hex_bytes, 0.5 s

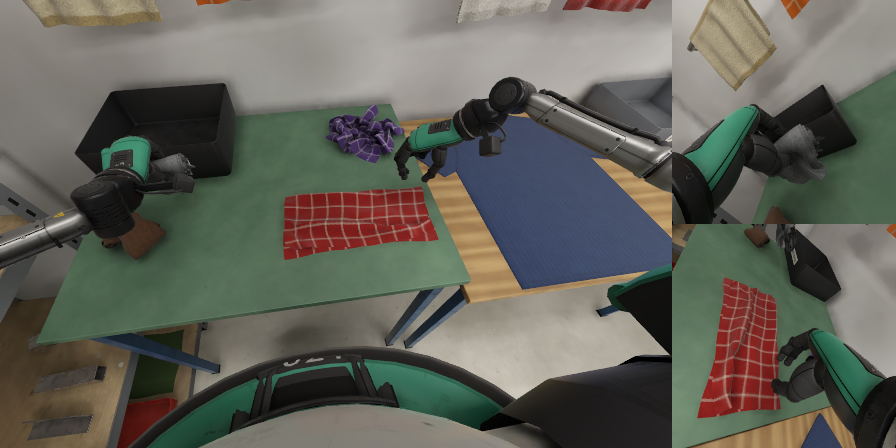R 179 431 430, 0 100 0, -94 0 34, 28, tips 15 25 124, 24 69 126, 7 68 125, -10 40 66, -21 39 60. L -368 398 421, -18 82 55, 25 58 -78, 11, tips 16 -29 125, 21 -56 126, 4 -54 127, -13 -50 122, -27 -50 109. Base. Head -9 54. Camera 1423, 0 83 57, 100 0 0

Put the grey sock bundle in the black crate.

800800800800800800B408008008008008008008008008008008008008008008007A33E58BA6E379876CFFD800800800800800800800800800800800800800800800800800800800800
